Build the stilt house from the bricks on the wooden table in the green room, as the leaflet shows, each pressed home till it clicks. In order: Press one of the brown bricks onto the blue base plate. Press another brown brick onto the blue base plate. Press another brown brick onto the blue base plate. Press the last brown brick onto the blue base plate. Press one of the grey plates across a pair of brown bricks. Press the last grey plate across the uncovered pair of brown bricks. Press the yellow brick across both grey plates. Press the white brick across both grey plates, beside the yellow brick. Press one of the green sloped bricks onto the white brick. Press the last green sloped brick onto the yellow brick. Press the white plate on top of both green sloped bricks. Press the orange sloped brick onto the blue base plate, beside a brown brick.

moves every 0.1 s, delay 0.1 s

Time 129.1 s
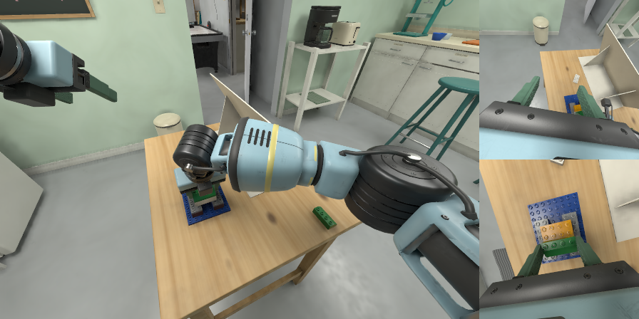C542 R473603330487594530592500538062e553549290 L429535335497567574600500504074e366531265

hold
R500500499
hold
hold
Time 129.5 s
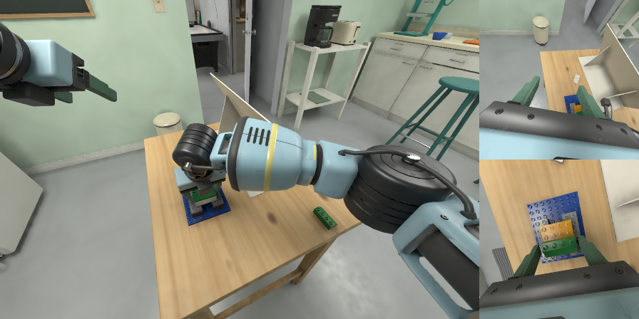C542 R473603330488595529592500538073e553549289 L429535335498567574600500504074e366531264

hold
R502483500501501501500
R505466500502502501500
R517459500503504501500
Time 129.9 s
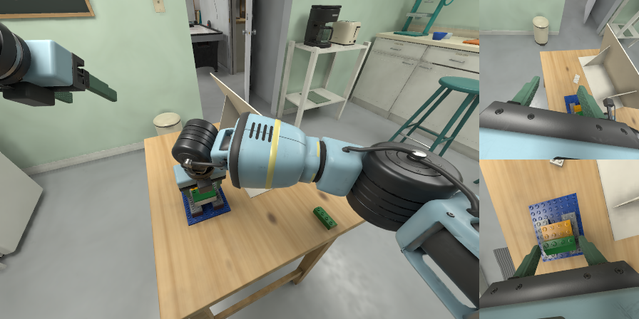C542 R474595330487594531593500537073e555546290 L429535335498567574600500504074e367531264

R530460499504506502500
R541464498506508502500
R546471497506508501500
R548475497506507501500
